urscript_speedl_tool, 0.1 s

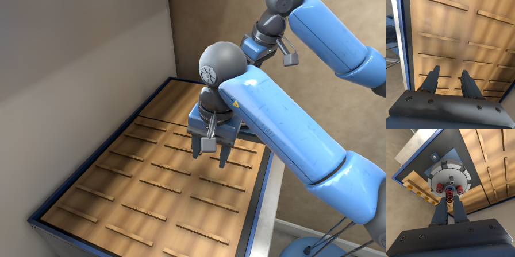R 124 328 603, -24 94 26, -73 0 -68, 18. L 14 395 380, -10 99 9, -92 -13 38, 52. Base. Camera 476, -4 64 77, 100 6 0

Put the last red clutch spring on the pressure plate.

speedl(in_tool([0.028, 0.032, 0.008, -0.17, -0.05, -0.34]), a=5) # right
rq_move(223) # right
speedl(in_tool([0.000, 0.000, 0.000, 0.00, 0.00, 0.00]), a=5) # left
rq_move(115) # left
set_base([0.000, 0.000, 0.00])
